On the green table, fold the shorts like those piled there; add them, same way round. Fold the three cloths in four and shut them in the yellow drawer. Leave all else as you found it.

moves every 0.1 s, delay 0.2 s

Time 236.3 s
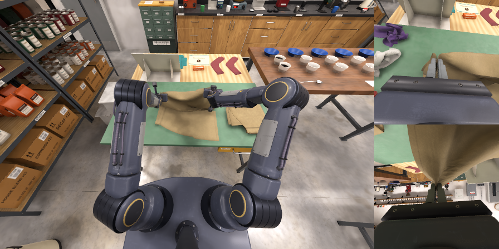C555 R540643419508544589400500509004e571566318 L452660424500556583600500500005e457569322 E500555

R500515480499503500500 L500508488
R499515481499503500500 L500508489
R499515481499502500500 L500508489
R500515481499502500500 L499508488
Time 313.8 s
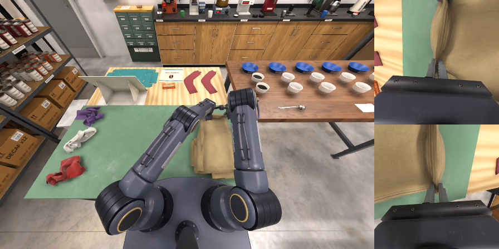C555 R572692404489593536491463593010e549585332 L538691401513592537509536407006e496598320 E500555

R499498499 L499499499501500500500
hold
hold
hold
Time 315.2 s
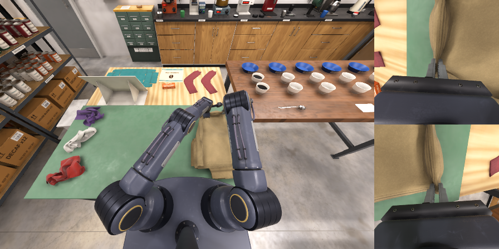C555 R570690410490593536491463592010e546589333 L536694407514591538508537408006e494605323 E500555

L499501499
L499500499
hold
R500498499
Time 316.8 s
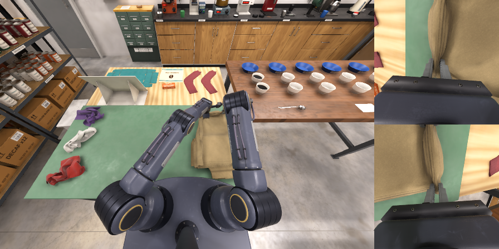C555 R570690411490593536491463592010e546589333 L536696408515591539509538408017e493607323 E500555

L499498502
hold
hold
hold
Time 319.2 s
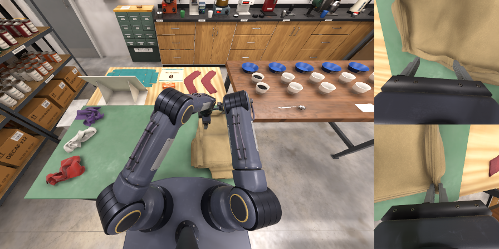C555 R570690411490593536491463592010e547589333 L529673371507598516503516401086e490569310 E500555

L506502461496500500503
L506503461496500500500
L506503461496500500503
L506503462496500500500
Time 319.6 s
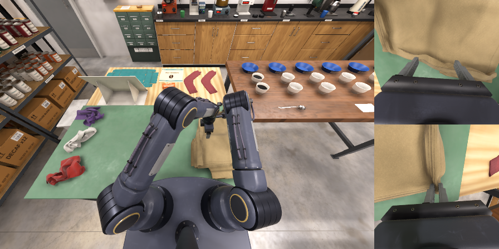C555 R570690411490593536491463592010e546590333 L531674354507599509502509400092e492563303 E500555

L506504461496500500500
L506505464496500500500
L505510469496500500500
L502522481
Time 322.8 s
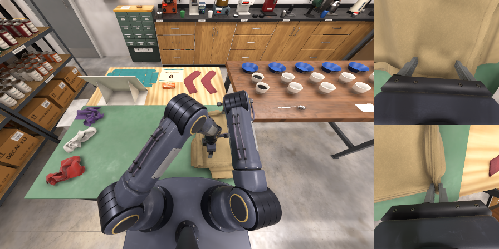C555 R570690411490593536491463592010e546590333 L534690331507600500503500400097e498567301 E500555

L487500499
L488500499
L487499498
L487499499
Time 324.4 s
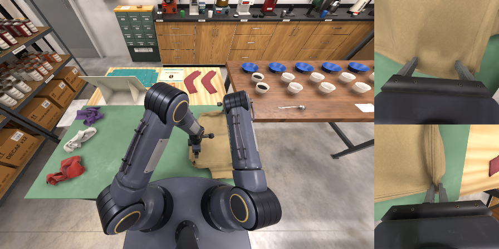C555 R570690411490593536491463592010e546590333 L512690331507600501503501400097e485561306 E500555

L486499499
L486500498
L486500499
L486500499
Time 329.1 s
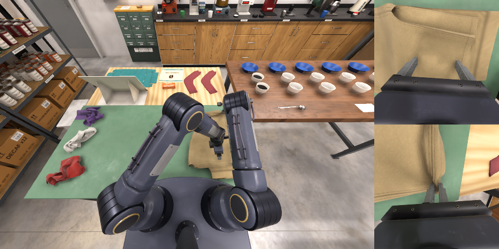C555 R570690411490593536491463592010e546590333 L549689328524597500503500400097e496568304 E500555

L499499499
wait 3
L499500499
hold
L499500499
L499501499
L500501499
L502500499
L504500498
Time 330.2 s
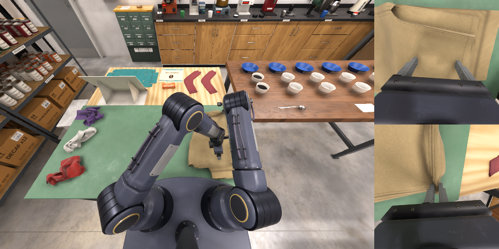C555 R570690411490593536491463592010e546590333 L548690328524597500503500400097e496568304 E500555

L505500498
L505500498
L505500498
L505500498
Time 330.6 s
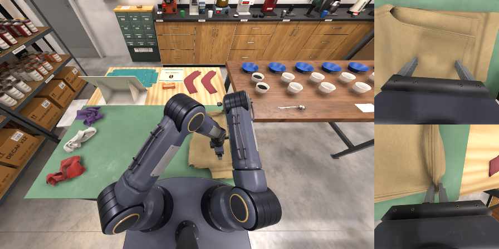C555 R570690411490593536491463592010e546590333 L550690328524597500503500400097e498569303 E500555

L505500498
L505500498
L505500498
L505500498
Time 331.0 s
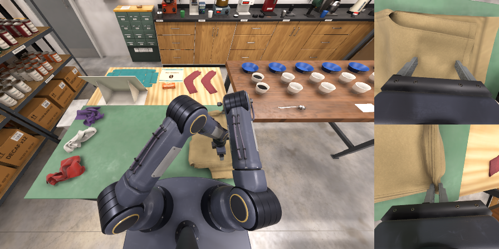C555 R570690411490593536491463592010e546590333 L553690327524597501503500400097e499570302 E500555

hold
hold
hold
L497485501
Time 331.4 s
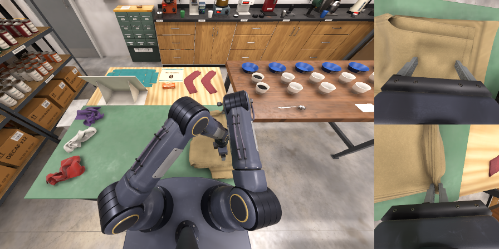C555 R570690411490593536491463592010e546590333 L554690327524597501503500400097e500570302 E500555

L494472504501500500496
L488477516503500499500
L482487528504499498493
L480492534505499497500
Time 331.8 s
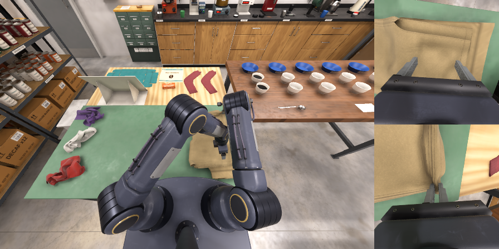C555 R570690411490593536491463592010e546590333 L553683329524597502503501400097e496565301 E500555

L480493534505499497496
L481493533505499497500
L481492533506499498497
L480492533506499498500
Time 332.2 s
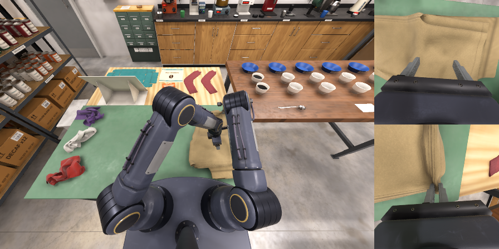C555 R570690411490593536491463592010e546590333 L545679344528596509504508400086e487564307 E500555

L480492533505499497497
L481493533505499497500
L483495533505499498497
L487500535
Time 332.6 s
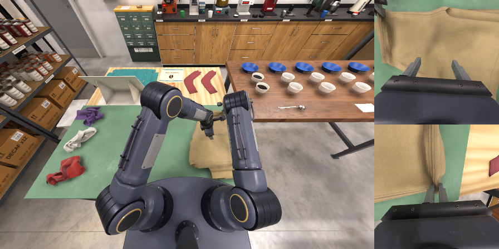C555 R570690411490593536491463592010e547589333 L536676359532593517506516401080e479564312 E500555

L492507535501499500497
L494511535
L494510535500500500497
L494509535e498528517
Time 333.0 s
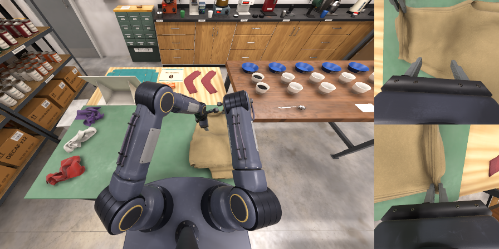C555 R570690411490593536491463592010e547589333 L531678375532592520508519402074e475571320 E500555

L494510535501500499497e500529515
L494510535e499533516
L494510535500500500497
L494509536
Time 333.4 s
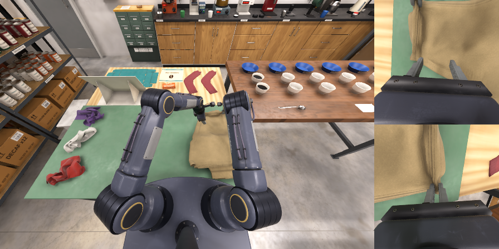C555 R570690411490593536491463592010e546589333 L529683391533592520507519402068e474584327 E500555

L495509533
L496505520
hold
hold
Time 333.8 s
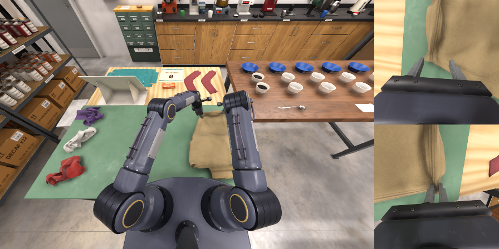C555 R570690411490593536491463592010e547589333 L527687404533592520507518402065e474598330 E500555

hold
hold
R499499497 L499499497 B501500500
R499499495 L500499495 B504500500
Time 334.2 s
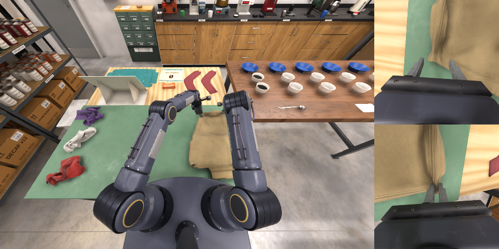C555 R570690411490593536491463592010e547589333 L527687406533592520507519402065e474599331 E500555

R499499493 L500499493 B507500500
R500499491 L499500490 B509500500
R500499488 L499499488 B510500500
R499498486 L500498486 B512501500
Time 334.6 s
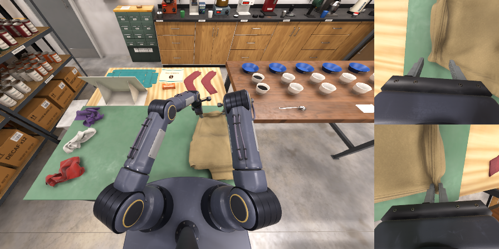C555 R570690408490593536491463592010e547587332 L527687403533592520508519402065e474596330 E500555

R499498485 L500499485 B514501500
R499499485 L500499485 B515500500
R500500485 L500499485 B514500500
R500498484 L500499484 B514500500
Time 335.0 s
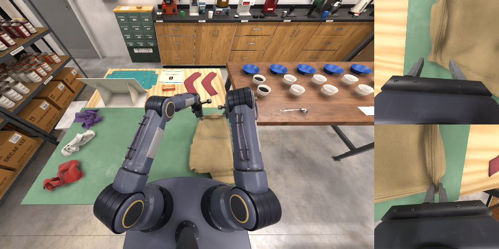C555 R570690402490593536491463592010e547583330 L527687397533592520508519402065e473590329 E500555

R499498485 L499499485 B514501500
R499499487 L499499486 B513501500
R500499488 L500499488 B512500500
R500498489 L500499489 B510500500
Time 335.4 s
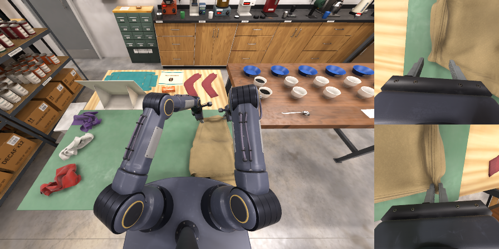C555 R570690397490593536491463592010e548579328 L527687392533592520508519402065e473586327 E500555

R500499491 L500499491 B507500500
R499499494 L499498494 B505500500
hold
hold
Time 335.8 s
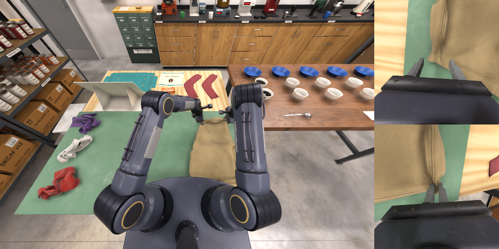C555 R570690392490593536491463592010e550576327 L527687388533592520508519402065e473583326 E500555

hold
hold
hold
L507503501494500499497
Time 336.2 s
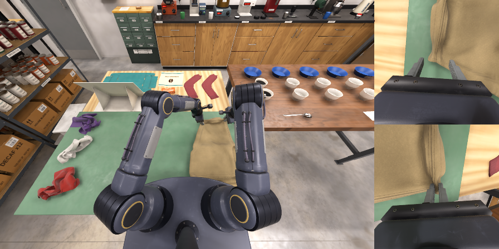C555 R570690393490593536491463592010e549576328 L527687388533592520507519402065e473583326 E500555

L515506503488500497496
L517507505486500497500
L517507504487500497500
L514508502490500497497
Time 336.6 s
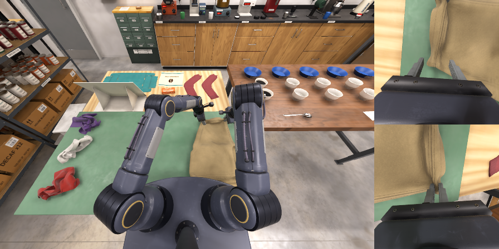C555 R570690393490593536491463592010e549576327 L533689390535593507508504400062e475594330 E500555

L509509501493500498500
L505511500
L503511499
L501506499
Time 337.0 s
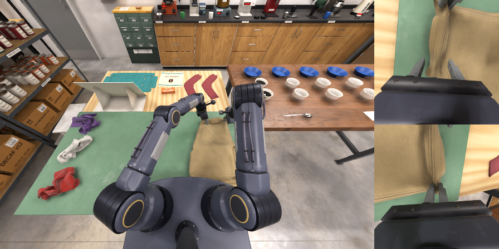C555 R570690392490593536491463592010e549576327 L537693391538593496508492401059e478606331 E500555

hold
L499499499
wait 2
L499500499
L500502498
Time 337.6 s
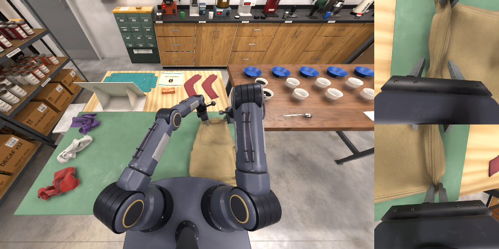C555 R570690393490593536491463592010e549576327 L538696391538592496508493401059e479610331 E500555

L500503498499500500500
L500503498
L500503498
L500502499
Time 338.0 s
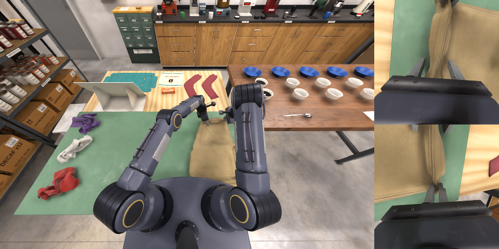C555 R570690393490593536491463592010e549576327 L538697391538593495508492401059e479612331 E500555

L500502499
L499499499
hold
hold
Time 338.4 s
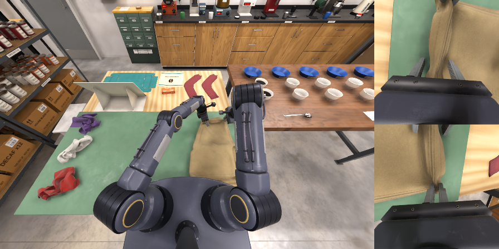C555 R570690393490593536491463592010e549576328 L538698391538592495508492401060e480614331 E500555

L499499498
hold
hold
hold
hold
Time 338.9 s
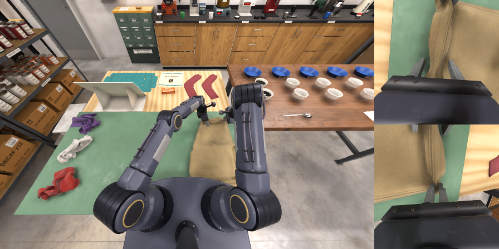C555 R570690393490593536491463592010e549576327 L538698391538592495508492401059e480613330 E500555

L499501499
L499502499
L499503498500499500495
hold
L499502497499500500489
hold
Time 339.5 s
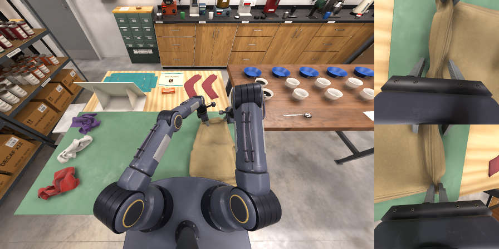C555 R570690393490593536491463592010e549576328 L538698391538592496508492401059e480613331 E500555

L499502496499500500484
L499502495498500500500
L499502495498500500494
L499502495
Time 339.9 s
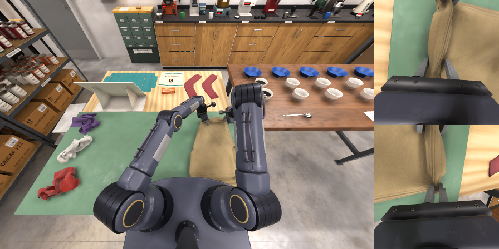C555 R570690393490593536491463592010e549576328 L538698391538592495508491401042e480613331 E500555

L499502495499501500493
L499502494
L499502496499500500495
L499502496498500500500
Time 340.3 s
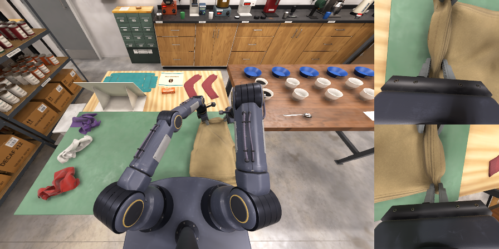C555 R570690393490593536491463592010e549576328 L538698390538592494508490401029e480614331 E500555

L498502497499500500493
L499502496499500500500
L498503497499500500493
L498502497
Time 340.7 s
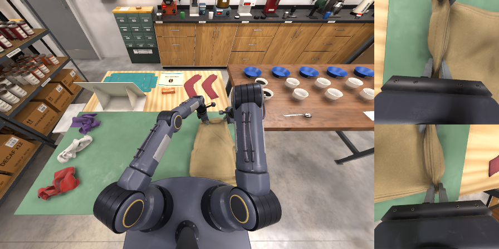C555 R570690393490593536491463592010e549576328 L538698389538592492508487401018e480614331 E500555

L498503497500500501494
L498502496499500501500
L498502497499500500495
L498503497499500500495
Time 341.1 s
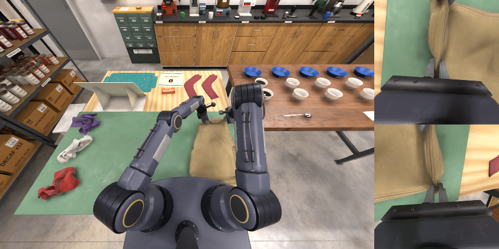C555 R570690393490593536491463592010e549576328 L539698388538592490508486401010e480614331 E500555

hold
L498502497
hold
hold
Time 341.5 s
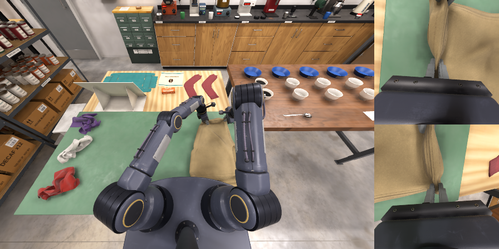C555 R570690393490593536491463592010e549576328 L539698388539591489508485401008e479615331 E500555

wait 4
R499494496 L498494496503500501500
R499489494 L498485495506500501500
R500487493 L498479495507500500500
R500488492 L499478495507501500500
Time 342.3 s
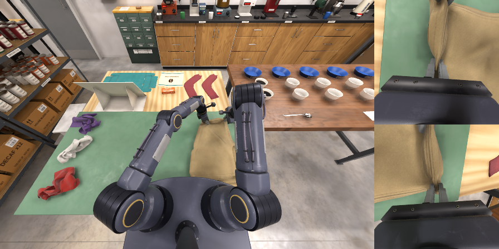C555 R570690392490593536491463592010e549575327 L538697387539592491508487401008e479611331 E500555

R500486492499500500500 L499478494507500501500
R500485492497500500500 L499479493506500501500
R500484492496500499500 L499479493506500501500
R500484491496500499500 L499480493506500502500
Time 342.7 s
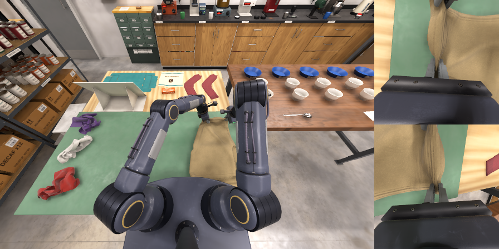C555 R570684389490593536491463593010e549570324 L538688385538593500508497400008e476595329 E500555

R500483491496500499500 L499480492506499502500
R500483491495500500500 L500480491506499502500
R500483491495500500500 L500480491506500502500
R500483491496500499500 L499480491506500502500
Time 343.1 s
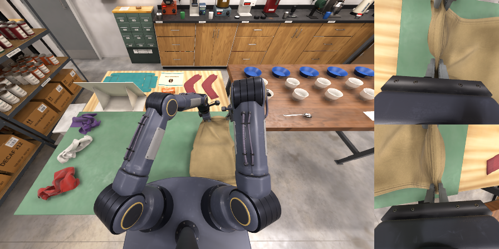C555 R571677386490595530491469595010e544567322 L538680382535593509509506401008e476583325 E500555

R500483490496500499500 L499480491506500501500
R500483491496500499500 L499480492506500501500
R500483490 L500481491506499502500
R500484489500500500500 L499482489506500502500
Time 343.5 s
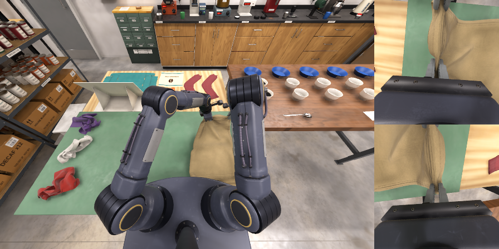C555 R571669382491597523491476597010e540562318 L539671378533593518509516402008e478570317 E500555

R500485487503500501500 L500482487506500501500
R500485486504500500500 L500484487506500501500
R500484486505500500500 L500484486506500502500
R500484486505500500500 L499484486505500502500
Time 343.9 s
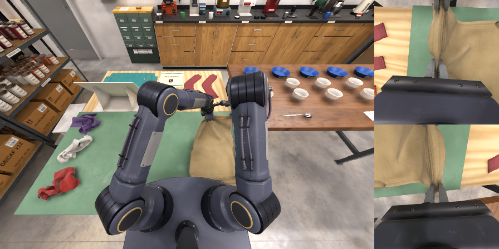C555 R571662377490596525491475596010e541555312 L539663374531591526509525404008e480561309 E500555

R500484486506501500500 L500483486505500501500
R500484486506501500500 L500484486506500501500
R500484486505500500500 L500483486506500501500
R500484486505500501500 L500484486505500501500
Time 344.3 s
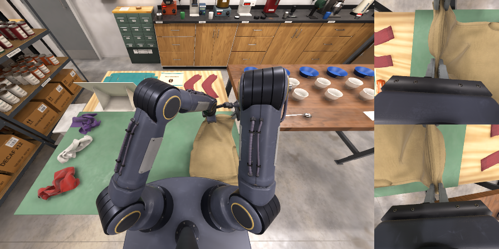C555 R571656372490594531492468594010e543549305 L539657369529590532508531405008e481556303 E500555

R500484486505500501500 L499484487505500501500
R500485487505500500500 L499485488505500501500
R499490492 L499490492504500501500
hold
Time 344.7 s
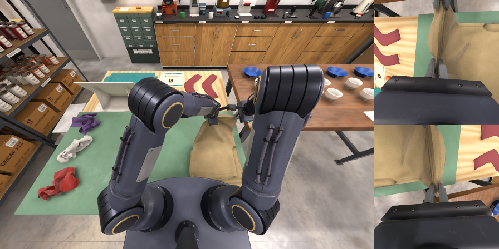C555 R572649365489591540492459591010e548540293 L539650362527587540507540409008e484548291 E500555

hold
hold
hold
B498500500
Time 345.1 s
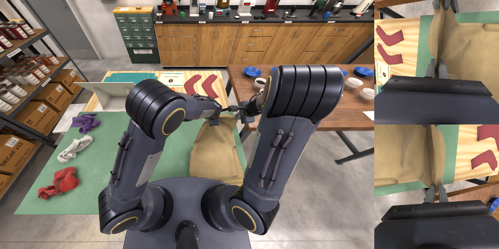C555 R572647364490591541492458590010e548540292 L539648361527587542507542410008e485548289 E500555

B488500500
B474499500
B460498500
B450498500
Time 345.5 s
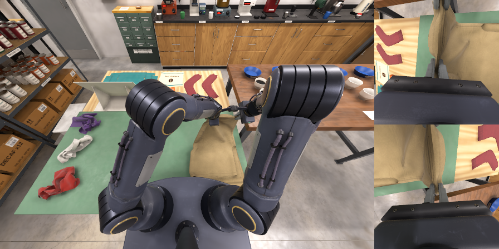C555 R572648363490591541492459591010e548540288 L539649360527587542507542409008e485548285 E500555

B444498499
B443498499
B449498500
B458498500
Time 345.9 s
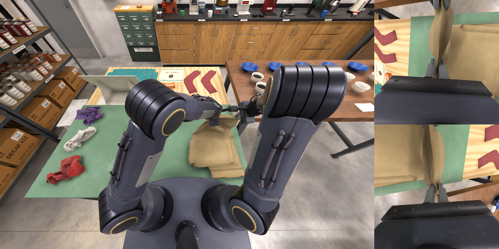C555 R572647364490591541492458590010e548540291 L539648361527586543507542410008e485548289 E500555

B472498500
B486499500
hold
hold
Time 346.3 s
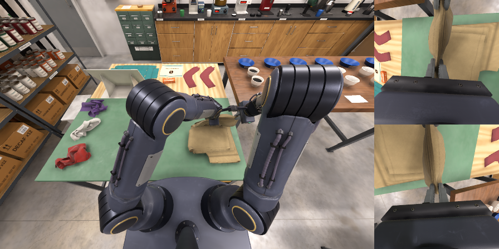C555 R572647365490590541492458590010e548540293 L540648362527586543507542410008e485548291 E500555

hold
hold
hold
hold
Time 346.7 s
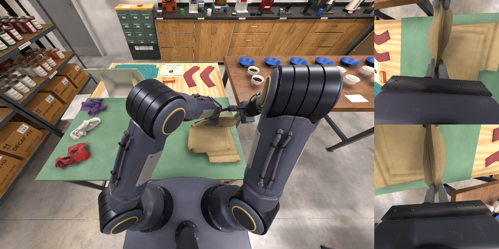C555 R572648364490591541492458591010e548540292 L540648361527587542507542410008e485548289 E500555

L499499499
hold
hold
hold
